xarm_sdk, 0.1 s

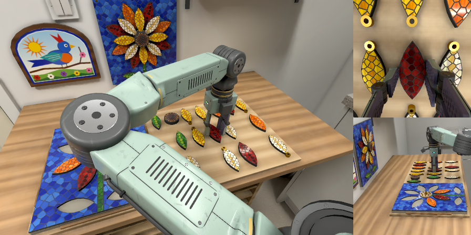R 650 -91 35, 0 0 -100, -1 -100 0, 40. Base. Camera 243 180 485, 72 -24 -65, -31 -95 1
arm.set_servo_cartesian([649.6, -91.0, 35.3, -179.9, -0.1, -0.3])
arm.set_gripper_position(287)
base.move(0.0, 0.0, 0.0)

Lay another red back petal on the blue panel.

arm.set_servo_cartesian([649.7, -90.5, 39.3, -179.9, -0.1, -0.3])
arm.set_gripper_position(238)
base.move(-0.2, 0.0, 0.0)
